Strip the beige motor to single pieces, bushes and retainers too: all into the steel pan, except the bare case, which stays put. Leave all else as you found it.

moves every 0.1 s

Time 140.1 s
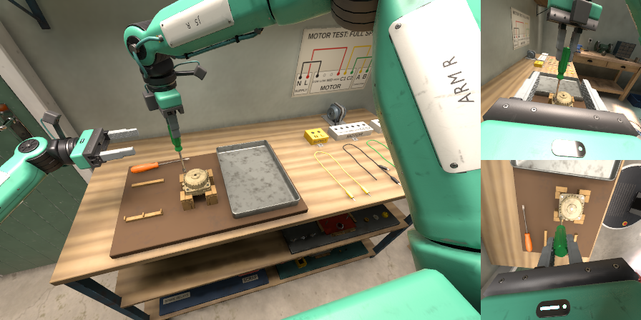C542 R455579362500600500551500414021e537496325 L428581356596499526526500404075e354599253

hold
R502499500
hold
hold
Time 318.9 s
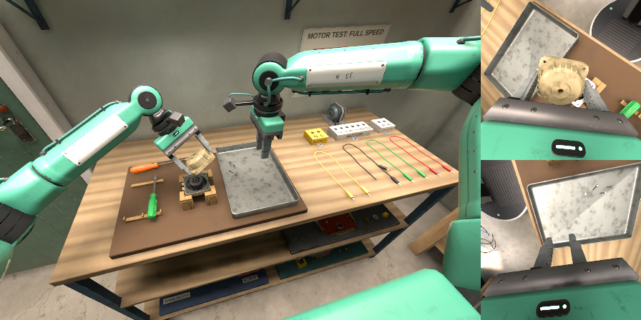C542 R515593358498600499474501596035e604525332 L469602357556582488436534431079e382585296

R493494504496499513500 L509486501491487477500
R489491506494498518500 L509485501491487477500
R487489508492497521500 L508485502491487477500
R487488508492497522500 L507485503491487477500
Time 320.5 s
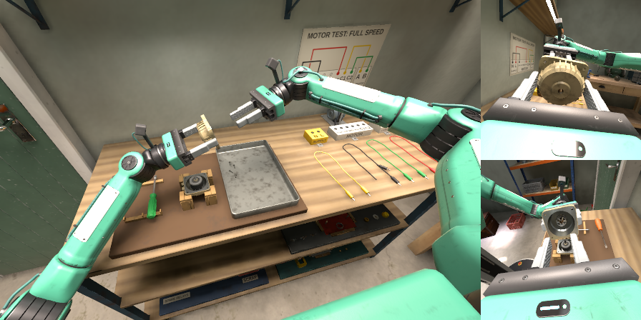C542 R494576371414531460457500590035e612561334 L478580365588473539541503409079e391631268

R478504489
R485504491
R493501496
R497500498
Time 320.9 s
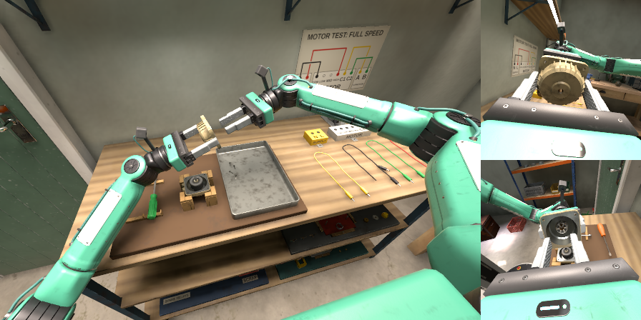C542 R487578368414530459457500590035e609563335 L478580365587471540542500409079e393633267

hold
hold
R494501496500501500496
R487502493500501499500
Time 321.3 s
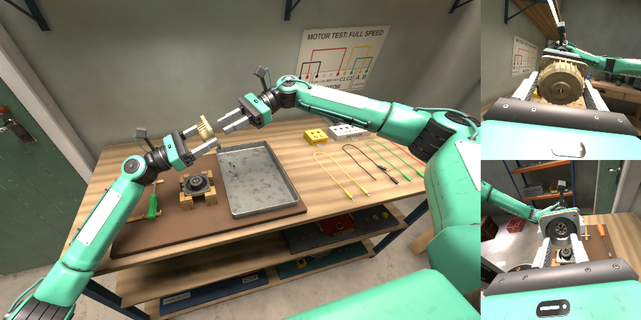C542 R485578367413530460458500591031e609563336 L478580365587471540542500409079e392632267

R482504491
R481504491
R483505491
R484504492
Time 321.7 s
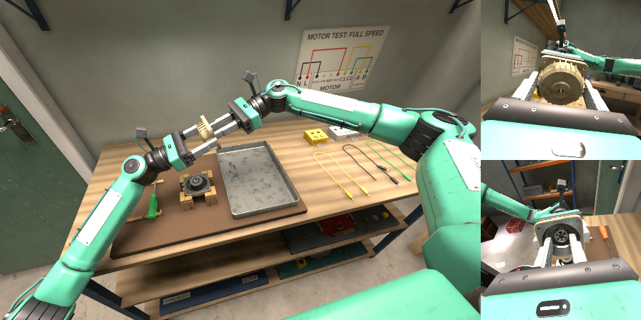C542 R478581364414530460458500591031e605564338 L478580365587471540542500409079e393632267

R486504493
R489503494
R494501495
Re497496502
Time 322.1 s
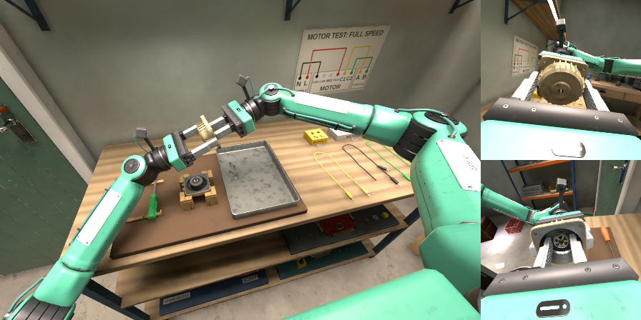C542 R474582362414530460458500591031e602565339 L478580365587471540542500409079e393632267

hold
R500499499500501499469
hold
R500499498500500500500
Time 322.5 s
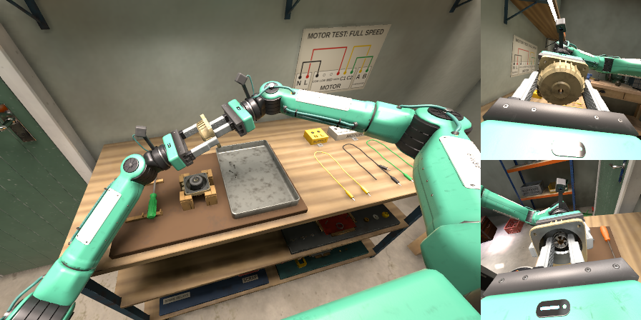C542 R474581363413531461459501591025e602562339 L478579365587471540542500409079e392632267

hold
hold
R502498500
R505497501
R507496502
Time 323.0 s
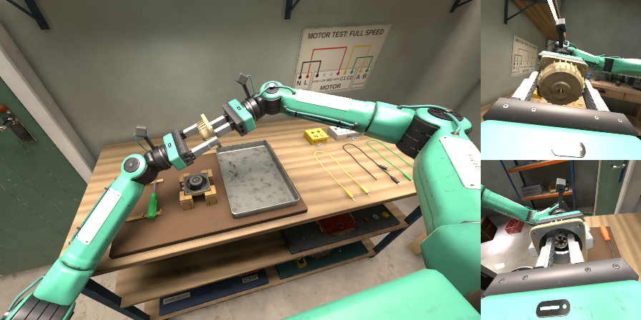C542 R475581363413531460458501591024e603562339 L479579365587471540542500409079e392632268

R509496503
R510495504
R507496502 L499499498
R506497502
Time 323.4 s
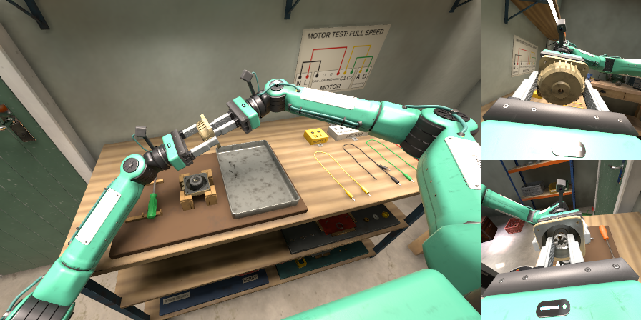C542 R478579364413531460459500591024e605562338 L478579365587471540542500409079e392632267

R507497502
R511495504
R514494505
R513494505
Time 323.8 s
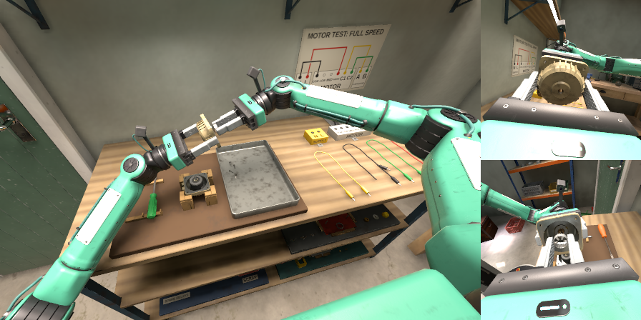C542 R483578366413531460459501591024e607562336 L478579365587471540542500409079e392632267

R510495504
hold
R501498499
hold
hold
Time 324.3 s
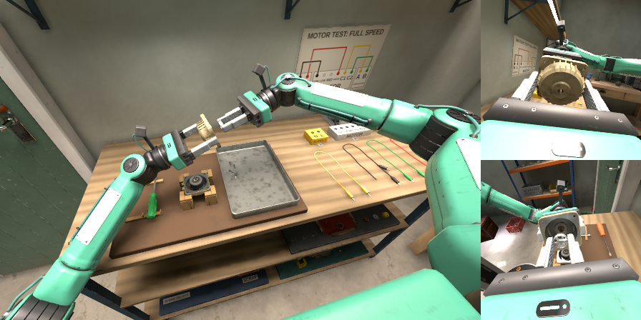C542 R485577368413531460459501591024e608561336 L478579365587471540542500409079e392632267

R510507503503501494500
R521516507505501487500
R525528507508502480500
R523538505510503474500e502475498
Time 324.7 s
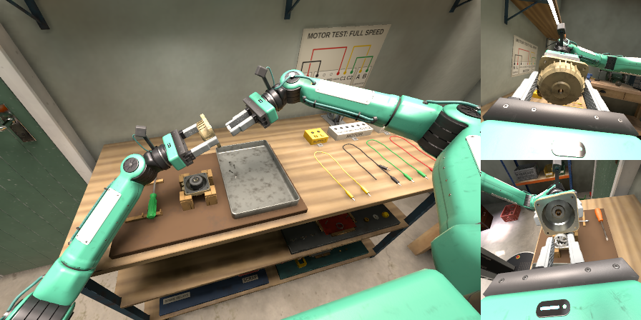C542 R492584370419547465460501592024e611557334 L478579365587471540542500409079e392632267

R522543505510503471500e496473501
R523543506511504470500
R524543505511504471500
R525541505511503471500
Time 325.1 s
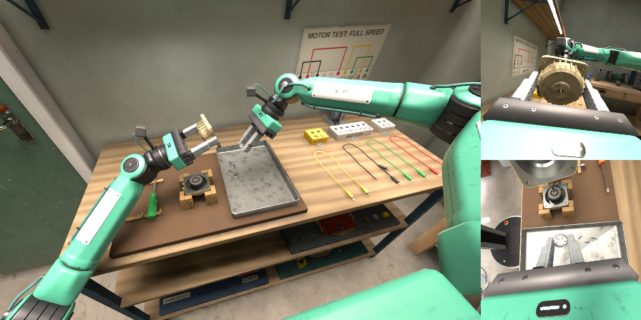C542 R503603373445581478466503594024e610547334 L478579365587471540542500409079e392632268

R526540506510503471500
R526540506511503471500e478482509
R525540505510503472500e475484510
R523538505509503475500e473489511
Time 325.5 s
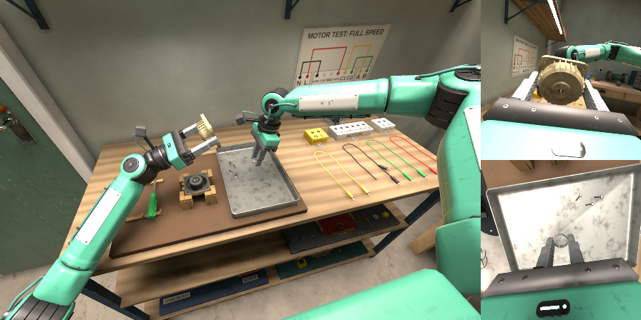C542 R514620376483598493471502596024e602539337 L478579365587471540542500409079e392632268

R515538503507502483500
R508538501504501491500
R503529500
R500517499500500499512
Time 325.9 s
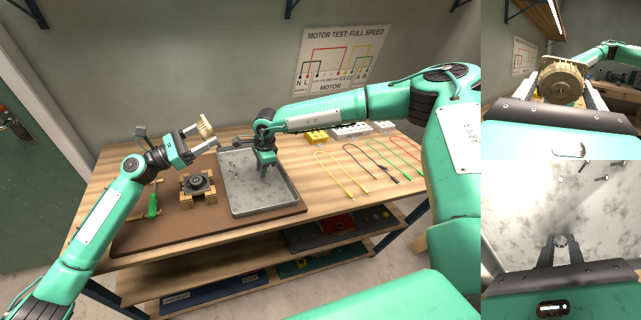C542 R518636377500600500473500596024e595542341 L478579365587471540542500409079e392632267

hold
R500501498
R500499499
R500497499
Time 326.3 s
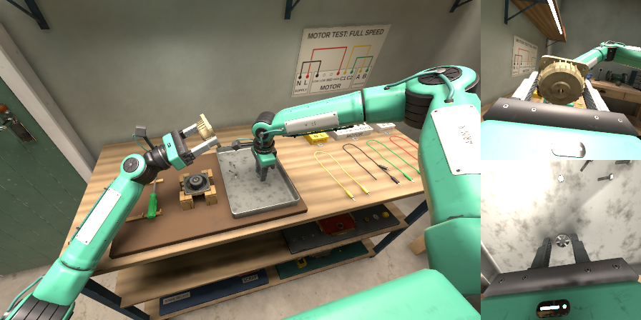C542 R518638377500600500473501596036e594543341 L478579365587471540542500409079e392632268

R500486499
R499474498500500502500
R493464497498500508500
R487460496495499514500e515494492
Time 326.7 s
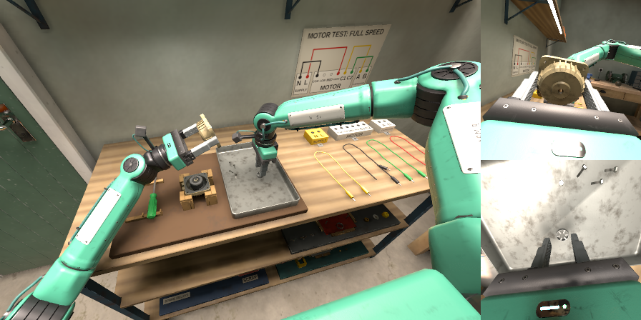C542 R517629376495600498473500596036e598540339 L478579365587471540542500409079e392632268

R483459495493497520500
R480460494491497524500
R479461494490497526500
R478460495491497526500
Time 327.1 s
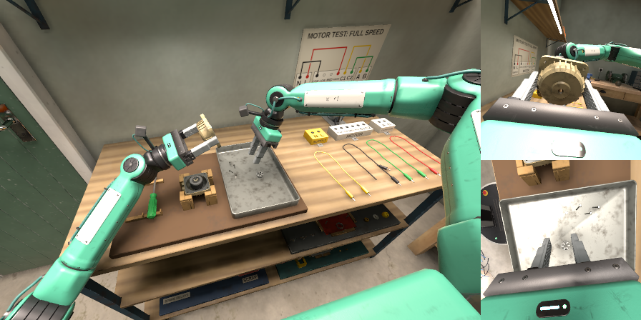C542 R509612375464592486469503595036e607542335 L478579365587471540542500409079e392632268

R478460494491497526500
R479459494490497526500e509518497
R480458493490497526500e505518499
R480458494491497526500e503520500
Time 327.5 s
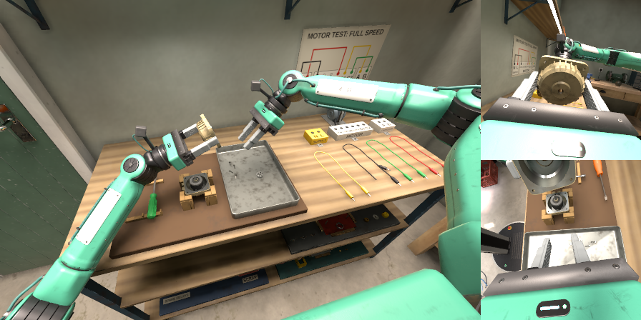C542 R500594373433569472464503593036e612550333 L478579365587471540542500409079e392632267

R480458494491496526500e499521502
R481459494491497525500e497522503
R479468492492498521500e493519505
R478479491494498515500
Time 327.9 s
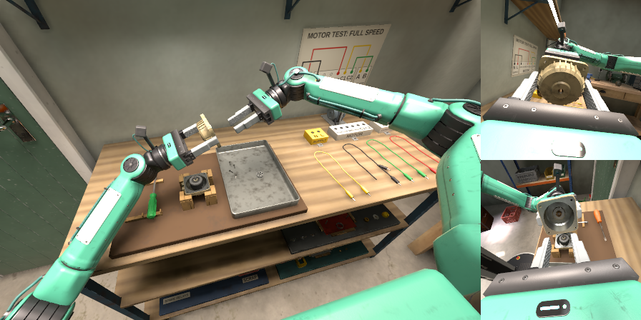C542 R492578371416538462460501591036e611558334 L478579365587471540542500409079e392632267

R480491490497499508500
R484500491
R491502494500500501500
hold
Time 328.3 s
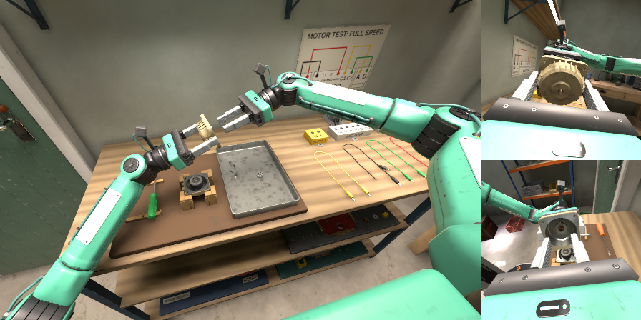C542 R486577368413531461459500591036e609560336 L478579365587471540542500409079e392632267

hold
hold
R493501496500500499485
R487503494
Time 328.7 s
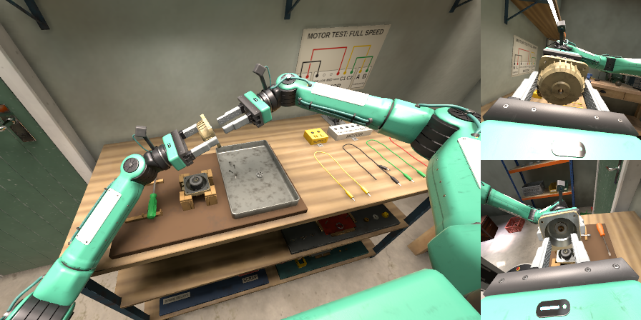C542 R485577368413531461459500591033e608561336 L478579365587471540542500409079e392632267

R483504492
R483504491
R484504491
R485504492
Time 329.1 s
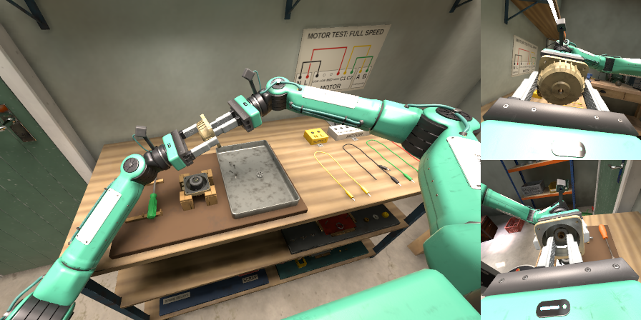C542 R478579364414531460459500591021e605562338 L478579365587471540542500409079e392632267

R487504493
R489503494
R494501496
R498500498
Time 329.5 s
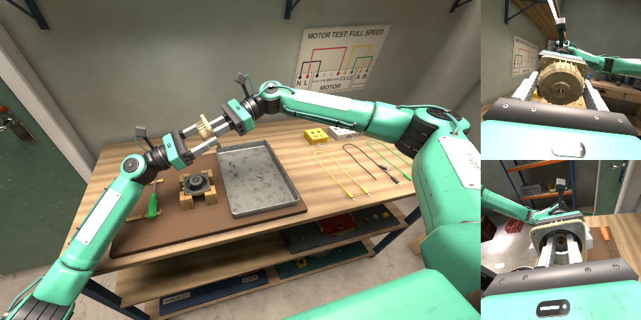C542 R474581363414531461459500591021e602562339 L478579365587471540542500409079e392632267

R499499498500500500478
hold
hold
hold
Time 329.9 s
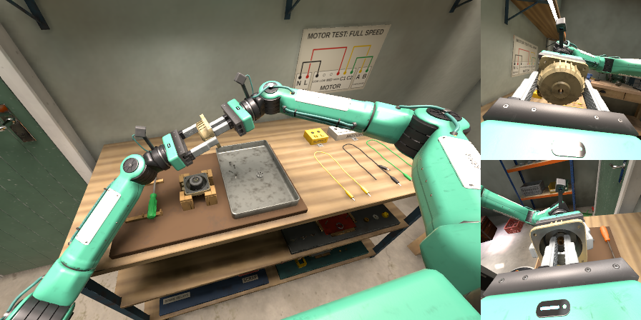C542 R474581363414531461459500591012e602562339 L478579365587471540542500409079e392632267

hold
R502499499e500497500
R504498501
R506497502
R508497503
